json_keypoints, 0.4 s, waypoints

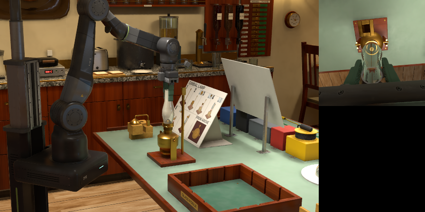R 354 342 1090, 0 0 -100, 71 -71 0, 41. Base. Camera 1082 -1540 1514, -37 90 -22, 92 38 1
{"arm": {"points": [353.7, 342.1, 1209.9, 332.3, 363.5, 1089.9, 375.4, 320.4, 1090.0]}, "base": [0.0, 0.0, 0.000]}

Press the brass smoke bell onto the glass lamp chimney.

{"arm": {"points": [354.6, 342.2, 1223.9, 330.7, 366.0, 1103.9, 378.6, 318.1, 1104.0]}}
